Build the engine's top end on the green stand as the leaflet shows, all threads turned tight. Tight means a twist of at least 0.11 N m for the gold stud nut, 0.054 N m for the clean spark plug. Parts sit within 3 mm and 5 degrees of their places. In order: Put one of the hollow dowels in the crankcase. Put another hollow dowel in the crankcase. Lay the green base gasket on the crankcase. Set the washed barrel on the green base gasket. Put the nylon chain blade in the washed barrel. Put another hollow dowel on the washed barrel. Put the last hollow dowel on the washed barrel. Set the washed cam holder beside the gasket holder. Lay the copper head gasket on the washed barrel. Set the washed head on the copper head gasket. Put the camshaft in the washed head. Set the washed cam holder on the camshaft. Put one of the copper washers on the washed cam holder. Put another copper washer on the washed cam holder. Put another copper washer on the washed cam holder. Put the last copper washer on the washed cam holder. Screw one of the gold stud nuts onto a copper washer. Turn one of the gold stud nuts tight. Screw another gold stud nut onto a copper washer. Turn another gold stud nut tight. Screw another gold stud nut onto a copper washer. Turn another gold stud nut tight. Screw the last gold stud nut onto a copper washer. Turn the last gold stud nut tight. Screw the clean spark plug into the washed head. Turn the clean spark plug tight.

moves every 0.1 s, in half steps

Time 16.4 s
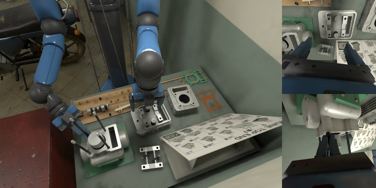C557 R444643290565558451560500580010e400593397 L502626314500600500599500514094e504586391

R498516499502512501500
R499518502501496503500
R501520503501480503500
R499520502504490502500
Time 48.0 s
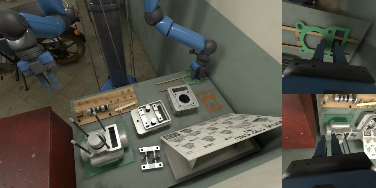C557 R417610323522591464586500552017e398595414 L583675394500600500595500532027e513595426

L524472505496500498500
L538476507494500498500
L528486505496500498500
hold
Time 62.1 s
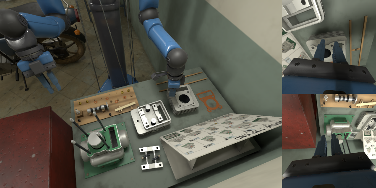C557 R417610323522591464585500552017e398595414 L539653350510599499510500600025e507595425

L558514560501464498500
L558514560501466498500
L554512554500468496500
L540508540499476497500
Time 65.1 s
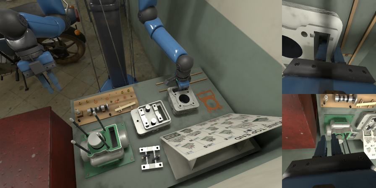C557 R417610323522591464586500552017e398595414 L553673364512599502479500598018e506595429

L499490502
L499480502
L499462497
L500446496
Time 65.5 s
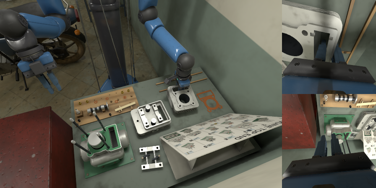C557 R417610323522591464586500552017e398595414 L553669365511599506479497598020e506595429

L499440497
L499430497
L499444497
L500466496
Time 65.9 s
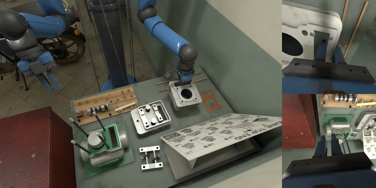C557 R417610323522591464586500552017e398595414 L553658365512599505479497598020e505595430

L501482498
hold
L499490497
hold
hold
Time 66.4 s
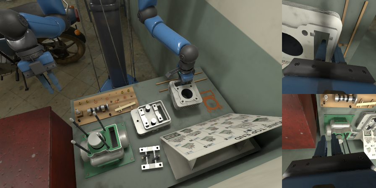C557 R417610323522591464586500552017e398595414 L553658365512599506479497598020e505595430

hold
hold
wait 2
R499494502 L496486498
R497482503e500482500 L496472498e494482510
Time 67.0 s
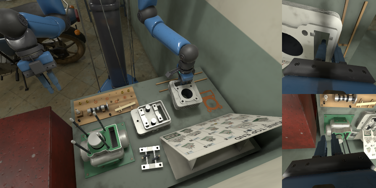C557 R417609323522591464586500552017e398595414 L553657365512599506479497598020e505595430

R497468503e499466502 L498460499e494466509
R497466503e499462502 L498456499490500498500e494462509
R498476504e500474500 L497466501e494472509
R499488502e500488500
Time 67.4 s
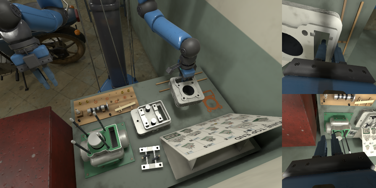C557 R417603323522591464585500552017e398588414 L553650365512599504479498598020e505588431

L498490499491500501500
hold
hold
L498488499492500499500
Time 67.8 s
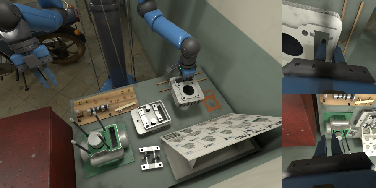C557 R417603323522591464586500552017e398588414 L553651364512599503479499598020e505588431

L499488497
L495486491492502499500
L490480481491506501500
L486472466491514501500
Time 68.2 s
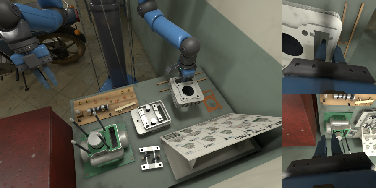C557 R417603323522591464586500552017e398588414 L552649362511599501483500598020e505588430

L479464450490520503500
L470454436490526504500
L463444427490528504500
L458436423489532506500
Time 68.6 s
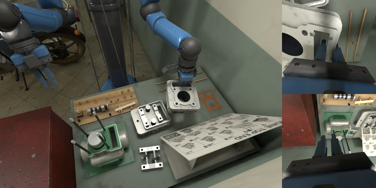C557 R417603323522591464586500552017e398588414 L547642349509600498500502600020e508588423

L454432423488534508500
L451430424488534508500
L450430428488532508500
L448430431487532510500
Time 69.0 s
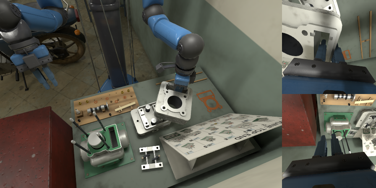C557 R417603323522591464586500552017e398588414 L535627330502600492529507595020e511586412

L446428435487534510500
L443426438487534510500
L440428441487534510500
L438428445488534508500
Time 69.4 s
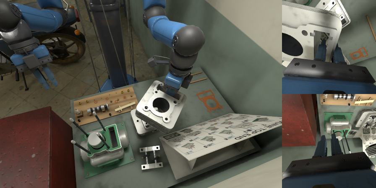C557 R417603323522591464586500552017e398588414 L523613316495599488553513584020e512582399

L435430448488534508500
L430432448486534507500
L428436449486534507500
L423440451489534506500
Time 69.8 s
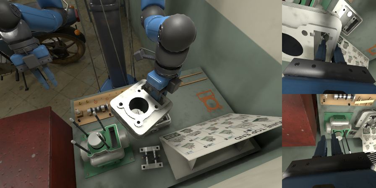C557 R417603323522591464586500552017e398588414 L508601304490598484573518566020e509577388

R498498504 L417446453490534504500
L414454456491532501500
L411462458492530499500
L412472462493528495500
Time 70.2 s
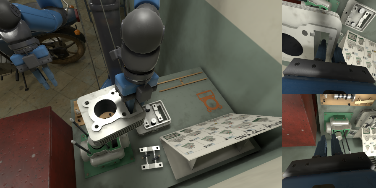C557 R417603323522591464586500552017e398588414 L489594294490598484588516545020e502571377

L415480470494524493500
L429488478496520494500
L445492486498516495500
L464492492498510499500
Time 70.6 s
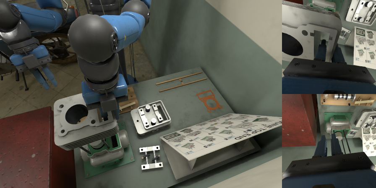C557 R417603323522591464586500552017e398588414 L475594289498599484594507532020e492565371

L479490498497506503500
hold
L498490504498500506500
L498488504501498509500
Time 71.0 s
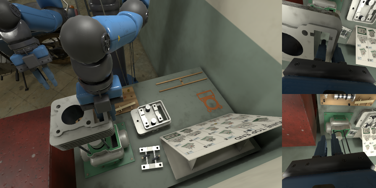C557 R417603323522591464585500552017e398588414 L473594288499599484595506530020e491564371

L497488503503500510500
L499488502501500509500
L498490504501500509500
hold
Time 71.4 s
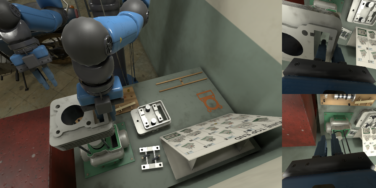C557 R417603323522591464586500552017e398588414 L473594288497599486595507530020e491564370

L498488504
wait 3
L498486504
L498486504499500508500
hold
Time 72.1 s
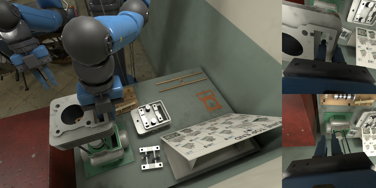C557 R417603323522591464586500552017e398588414 L473594288496599486595508530020e491564370

hold
L498490504
L498496506
L498504506500500506500
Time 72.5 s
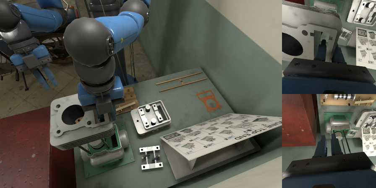C557 R417603323522591464586500552017e398588414 L473595288496599486595508530020e492564370

L497510503
L497510503
L498508506
L498506504
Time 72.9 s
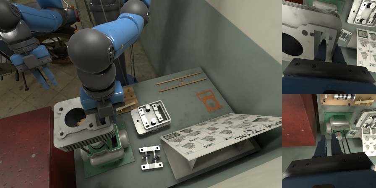C557 R417603323522591464586500552017e398588414 L473600288496599486595508530020e492565371

L498504504
L498498504
L498494504
hold
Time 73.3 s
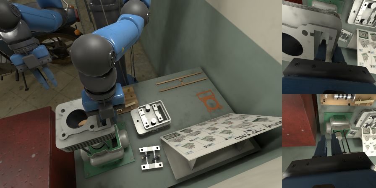C557 R417603323522591464586500552017e398588414 L473602288496599486595508530020e492565372

hold
hold
L498496504
L498508504
L498528504
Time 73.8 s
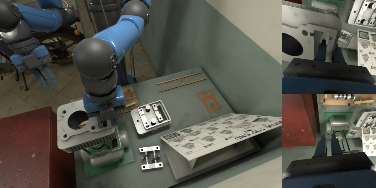C557 R417603323522591464586500552017e398588414 L473605288496599486595508530020e492566372

L497544503
L498556504
L498558504
L498556504
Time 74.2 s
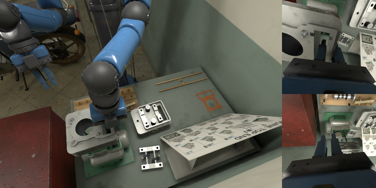C557 R417603323522591464586500552017e398588414 L473619288497599486595507530020e492568374

L497548503
L498532504
L498516504500500506500
L497504501
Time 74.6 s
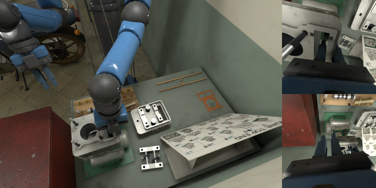C557 R417603323522591464586500552017e398588414 L473628288497599487595507530020e492568375

L498498499
L498496504
L497494507
L496494505
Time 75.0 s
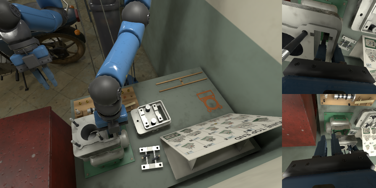C557 R417603323522591464586500552017e398588414 L473630288497599487595507530020e492568375

L496496500
L499498502
L500496504
L500500504
